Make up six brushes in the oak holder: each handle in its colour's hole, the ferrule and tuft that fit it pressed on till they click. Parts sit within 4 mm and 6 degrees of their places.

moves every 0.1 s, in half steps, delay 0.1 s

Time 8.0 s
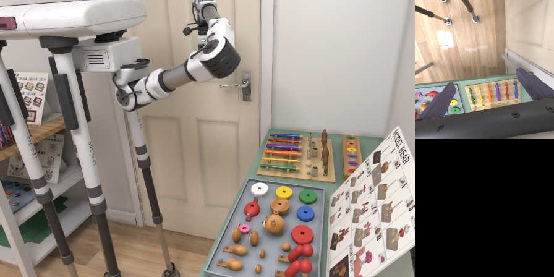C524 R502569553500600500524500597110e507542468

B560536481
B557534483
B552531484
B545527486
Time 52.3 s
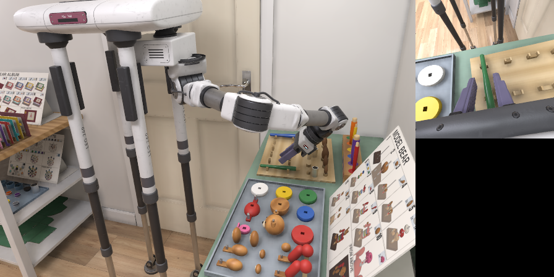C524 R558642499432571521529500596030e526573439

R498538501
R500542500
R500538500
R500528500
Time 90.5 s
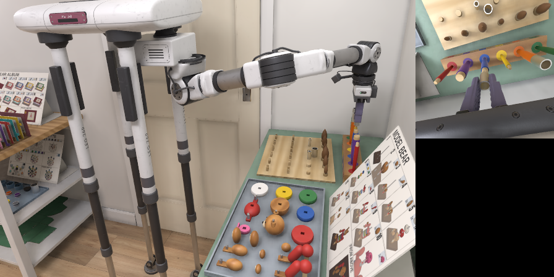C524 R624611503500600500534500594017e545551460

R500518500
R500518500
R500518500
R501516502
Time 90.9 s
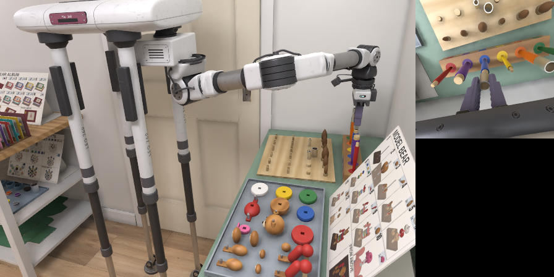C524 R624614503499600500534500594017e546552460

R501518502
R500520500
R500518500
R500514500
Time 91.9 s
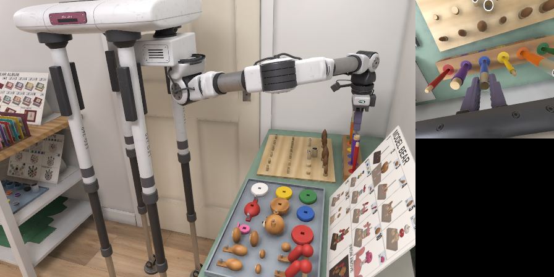C524 R624618503500600500534500594017e546555459

hold
hold
hold
hold
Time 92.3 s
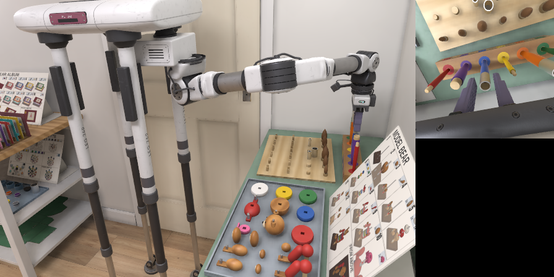C524 R624618503500600500534500594031e546555459

R498498501
R487494505
R472492511
R455498521500498500500
R444514532500492500505
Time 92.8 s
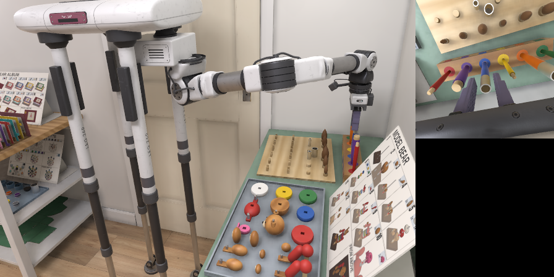C524 R622617504500600500534500594031e545554458

R441538542500486500500e484500484
R442558547500482500500
R442572551500480500500
R442576551500480500500
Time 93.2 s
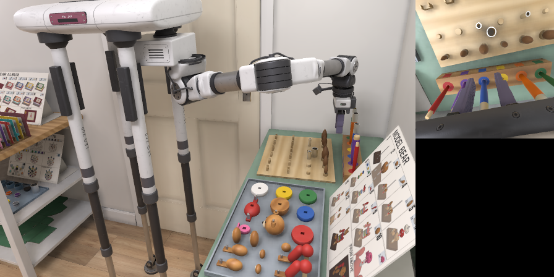C524 R610624512500600500526500597036e542553455

R447572548501480502500
R453566543501482502500
R468552532500486500500
R480536521500492500500
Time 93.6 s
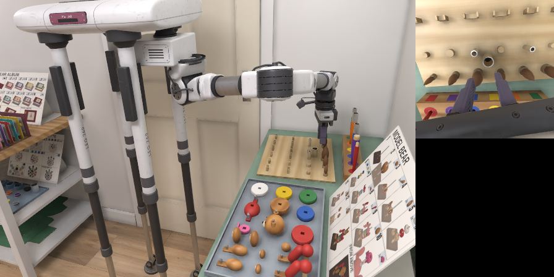C524 R599638522500600500513500599036e543559454

R491518508
hold
hold
hold
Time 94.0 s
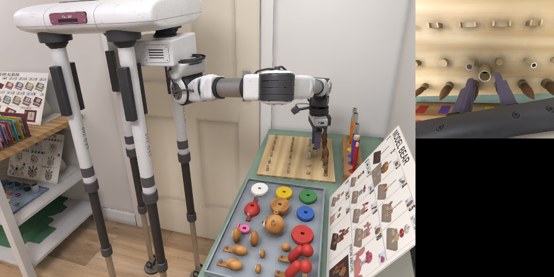C524 R597643524500600500509500600036e544562455

R500508500
R498518501
R498530501
R498532501
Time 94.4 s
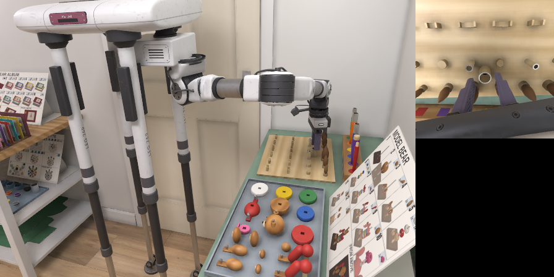C524 R596645524500600500509500600036e544562455

R498528501
R500518500
R500510500
hold
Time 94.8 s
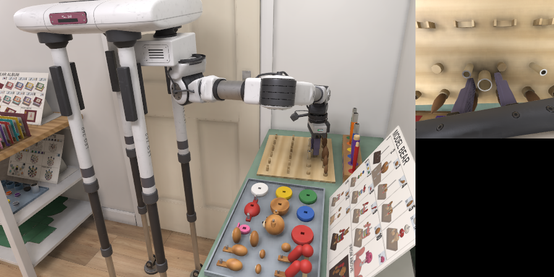C524 R596650524500600500509500600036e545565455

hold
R500500500502498499464
hold
R500500500500500500500
hold
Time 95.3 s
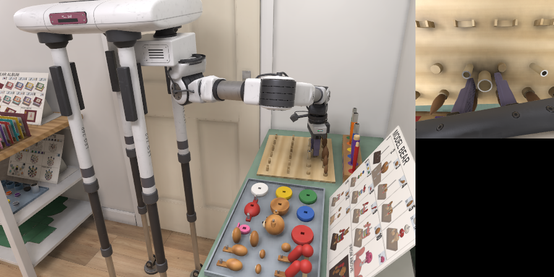C524 R596650524500600500508500600032e545566455

hold
hold
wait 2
R502484499
R502466496
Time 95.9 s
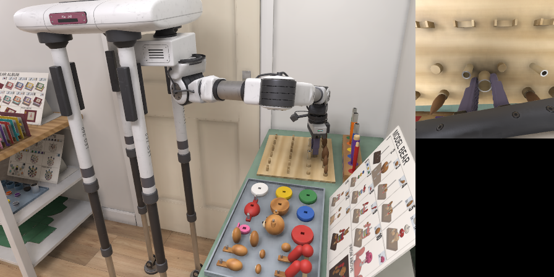C524 R596650524500600500509500600022e545565455

R506442490500502500500
R509426479500506500500
R515412466500510500500
R522406453500512500500
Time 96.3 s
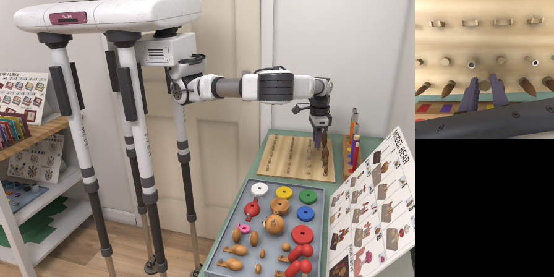C524 R597640522500600500511500599022e543560454

R529410442500514500500
R533420433500514500500
R537430424500514500500
R542436419498514501500
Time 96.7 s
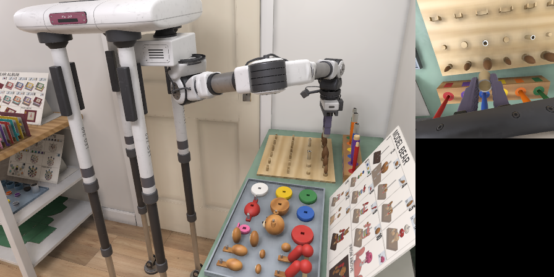C524 R603623512500600500520500598022e537552451

R546444419498514501500
R550454426500514500500
R550474442500512500500
R547490462500510500500
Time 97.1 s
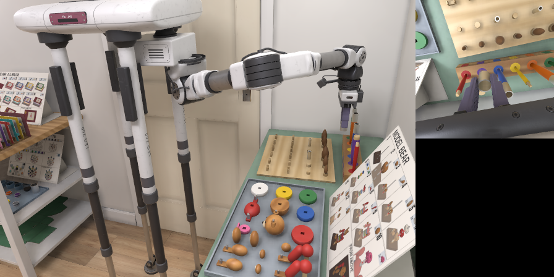C524 R612611496500600500529500596022e534549450

R535506480
R520510491499504498500
R507508496
hold
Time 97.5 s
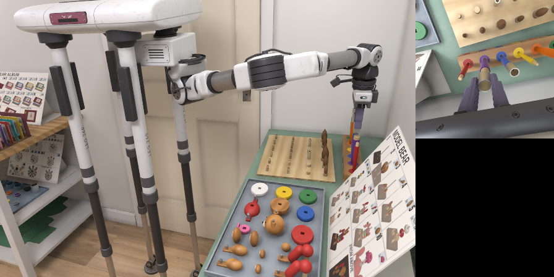C524 R619611490500600500534500594022e537550452

hold
R501506502
R503512501
R501516502
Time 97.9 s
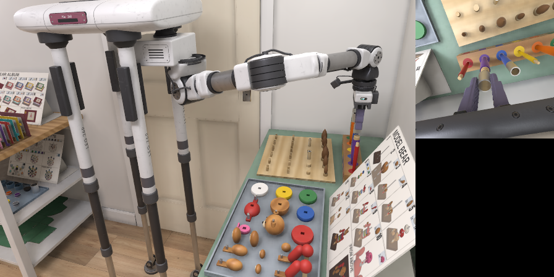C524 R619611490500600500534500594022e537550452

R501518502
R501518502
R500518500
R500518500
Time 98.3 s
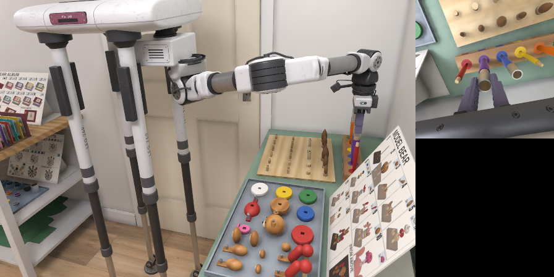C524 R619615490500600500534500594022e538552452

R500518500
R500516500
R500514500
R500512500
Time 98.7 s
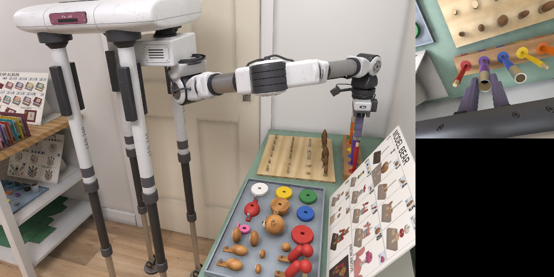C524 R619618490500600500534500594022e538554451

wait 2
R500506500
R500502500500500500515
R500502500500500500514
hold
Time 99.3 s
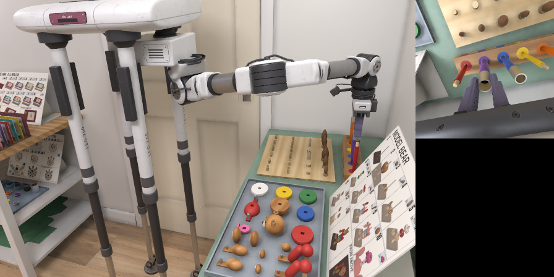C524 R619618490500600500534500594022e538554451

hold
hold
hold
R498498501
R485494506
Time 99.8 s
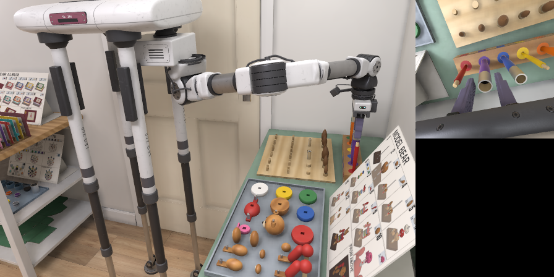C524 R619618490500600500534500594036e538554451

R469492515
R451500528
R441514542500500500490
R437538556
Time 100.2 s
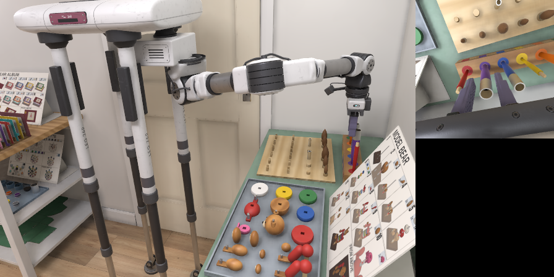C524 R612618494500600500534500594036e534552448

R438558565
R436572570
R437572572e512516505
R443570569
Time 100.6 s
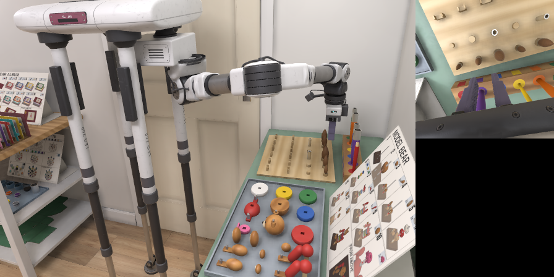C524 R601628505500600500534500594026e534554448

R449564561
R463552544
R478536526
R491518512
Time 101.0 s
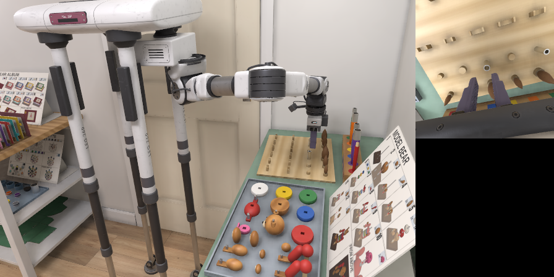C524 R591640517500600500534500594026e537558449

R496506505
hold
hold
hold
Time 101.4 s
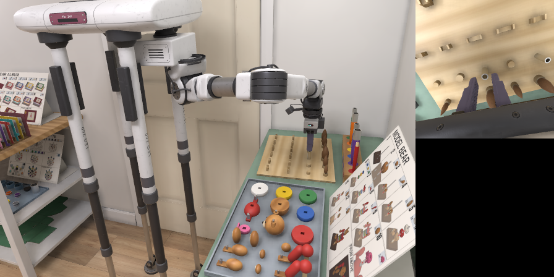C524 R589643519500600500534500594026e538559450

R502510499
R500520500
R500530500
R500532500
R501528502
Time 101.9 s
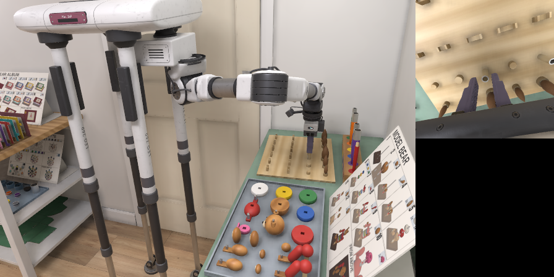C524 R590647519500600500534500594026e539562450

R500520500
R500510500
hold
hold
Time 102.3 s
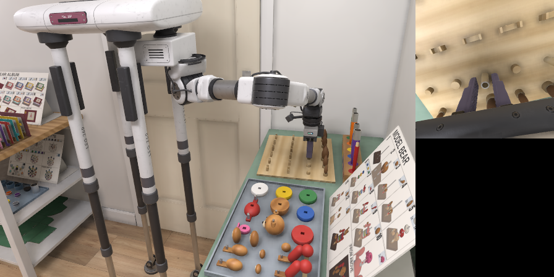C524 R590651519500600500534500594026e539563450

R500500500500500500475
hold
hold
hold
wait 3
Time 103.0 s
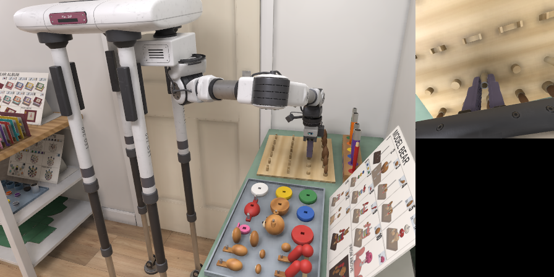C524 R590651519500600500534500594013e539563450

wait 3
R500482500
R501464497
R506438485
R511424471
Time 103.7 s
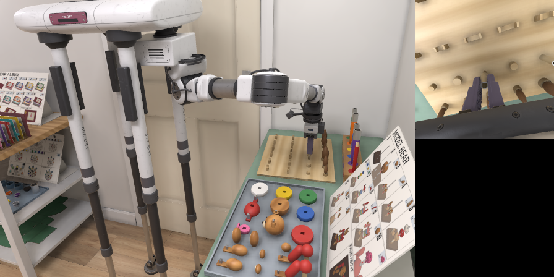C524 R590646519500600500534500594012e538561450

R520410454
R527408441
R533414428
R535424420
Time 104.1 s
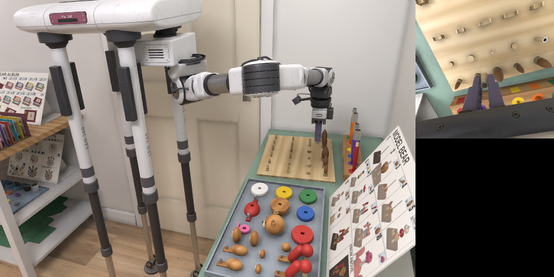C524 R594628509500600500534500594012e532553447

R539434411
R544442406
R547450404
R548454411
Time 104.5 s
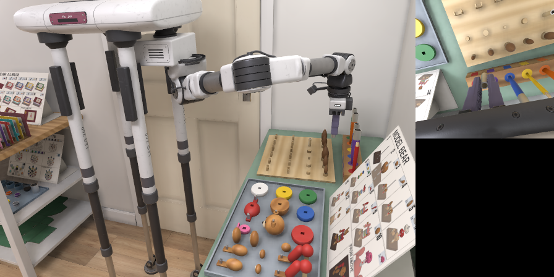C524 R602615491500600500534500594012e526549444

R551470428
R551486448
R541504470
R526510485
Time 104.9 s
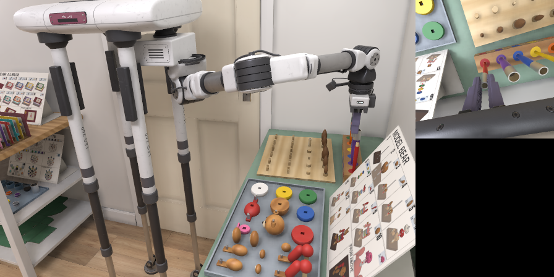C524 R612610478500600500534500594012e528549445

R511510496
hold
hold
hold
hold
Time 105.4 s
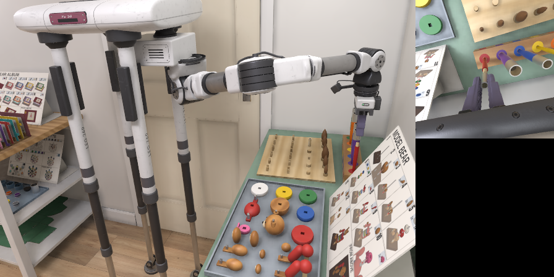C524 R614611477500600500534500594012e530551446

R500506500
R501512502
R501518502
R501520502
R500522500
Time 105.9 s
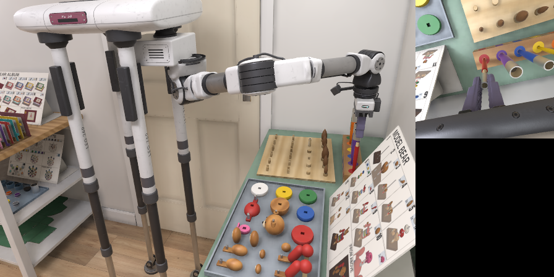C524 R615613477500600500534500594012e530552446

R500522500
R500522500
R500520500
R500512500
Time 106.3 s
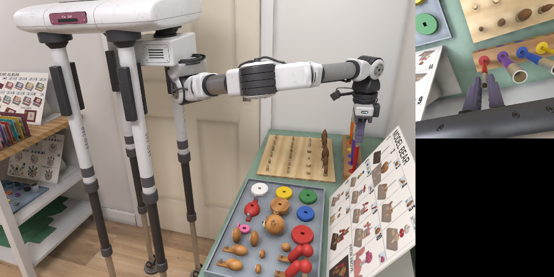C524 R615618477500600500534500594012e530554445

hold
hold
R500504500
R500500500500500500514
R500498500
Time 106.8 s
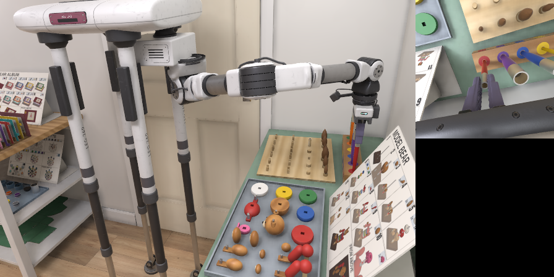C524 R615618477500600500534500594012e531554445

hold
hold
R498498501
R485494506
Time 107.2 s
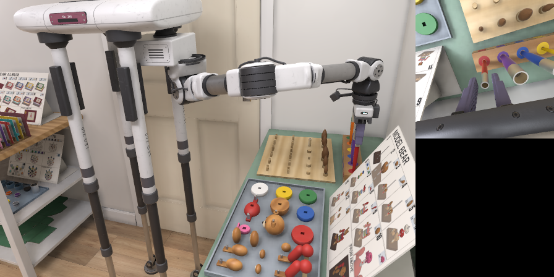C524 R615618477500600500534500594026e530554445

R471490514
R462494531
R462502551500500500497
R469518575501500502507
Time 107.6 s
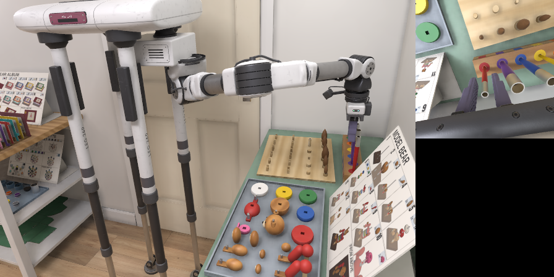C524 R609617481500600500534500594026e527552444

R477530593
R483538604
R486540605
R486540605
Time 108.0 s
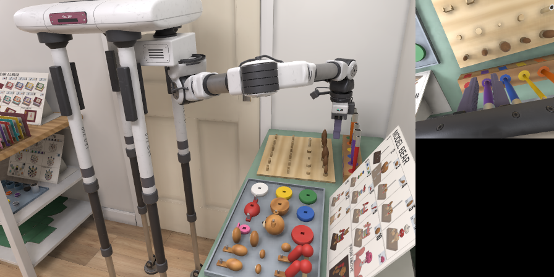C524 R604624502500600500534500594023e534553448

R484540606e550508540
R484540606
R486540605
R487540604
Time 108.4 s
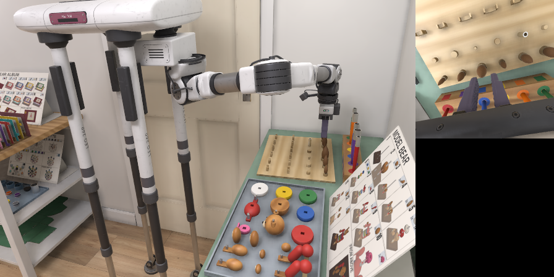C524 R601632523500600500534501594023e544555456

R486540602
R486538593
R488536580
R493528557
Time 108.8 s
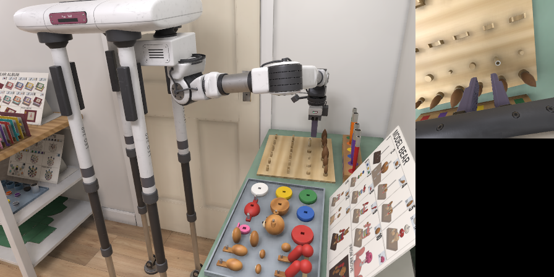C524 R599639540500600500534500594023e552558465

R495522535
R497512515
hold
hold
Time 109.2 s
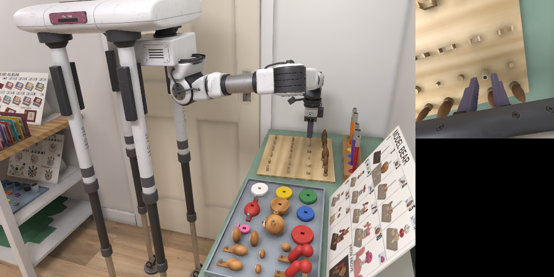C524 R598643547500600500534500594023e556561471

R502500499
hold
R500506500
R500514500
R503524501
R504532500
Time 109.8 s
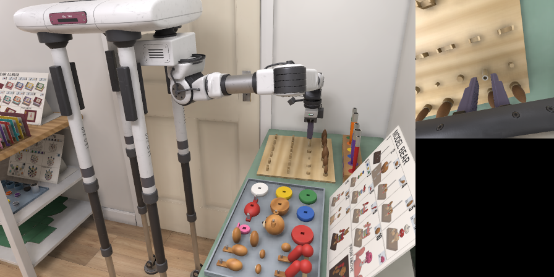C524 R598644547500600500534500594023e556562471

R502532499
R500526500
R500516500
hold
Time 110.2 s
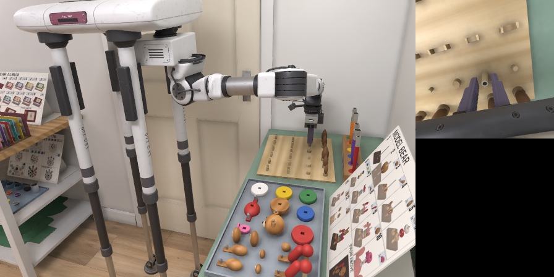C524 R598650547500600500534500594023e557565471

hold
R500500500500500500477
hold
hold
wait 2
